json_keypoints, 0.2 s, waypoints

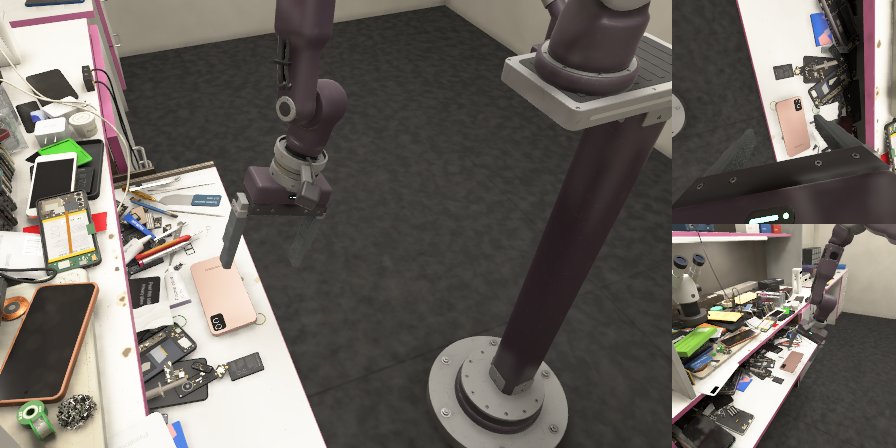R 560 -57 746, 37 0 -93, 93 3 37, 99. Camera 660 467 1310, -28 -67 -69, -93 38 0
{"arm": {"points": [515.0, -56.4, 857.6, 504.6, -58.6, 724.1, 615.2, -54.5, 768.6]}}

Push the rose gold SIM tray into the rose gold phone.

{"done": true}
